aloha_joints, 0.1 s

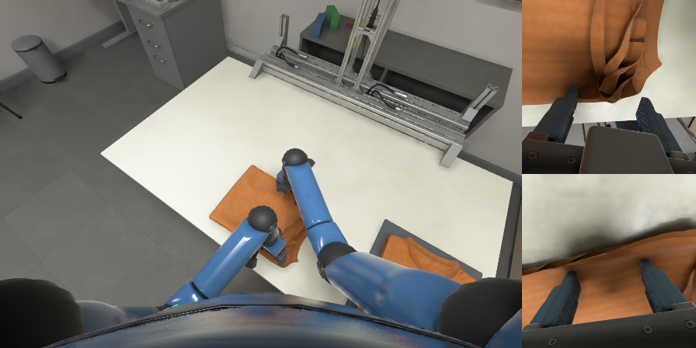R joints -14 17 75 -1 -92 -126, 528 -106 27, 0 -1 -100, -65 -76 1, 74. L joints -41 -4 104 11 -100 2, 302 -36 48, -12 -14 -98, -64 -74 19, 75. Torso joints 697. Base. Head 0 58. Camera 99 0 858, 53 0 -85, 0 -100 0
[-0.724, -0.065, 1.818, 0.192, -1.749, 0.043, 0.80, -0.244, 0.301, 1.307, -0.009, -1.609, -2.191, 0.79, 0.697, 0.000, 0.000, 0.000, -0.001, 1.012]

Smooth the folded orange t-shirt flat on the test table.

[-0.723, -0.065, 1.818, 0.193, -1.749, 0.043, 0.80, -0.243, 0.302, 1.298, -0.009, -1.601, -2.192, 0.79, 0.697, 0.000, 0.000, 0.000, -0.001, 1.010]
